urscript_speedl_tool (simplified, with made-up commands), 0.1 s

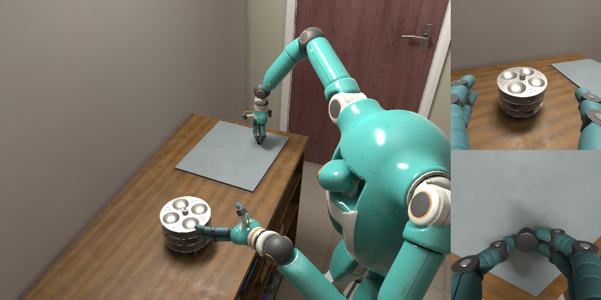R 124 1046 1548, -2 100 1, -22 -1 98, 25, tips 0 -22 146, 12 20 147, -12 20 147. L -37 871 874, -63 25 73, 76 -1 65, 126, tips 0 75 145, 12 -74 147, -12 -74 147. Base. Camera 1091, -2 58 81, 100 3 0

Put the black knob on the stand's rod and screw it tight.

right: speedl(in_tool([0.000, 0.000, 0.000, 0.00, 0.00, 0.00]), a=5)
right: rq_move(241)
right: set_thumb([0.000, 0.113, -0.060])
right: set_index([0.000, -0.086, -0.034])
right: set_middle([0.000, -0.086, -0.034])
left: speedl(in_tool([0.000, 0.000, 0.000, 0.00, 0.00, 0.00]), a=5)
left: rq_move(0)
left: set_thumb([0.000, 0.000, 0.000])
left: set_index([0.000, 0.000, 0.000])
left: set_middle([0.000, 0.000, 0.000])
set_base([0.000, 0.000, 0.00])
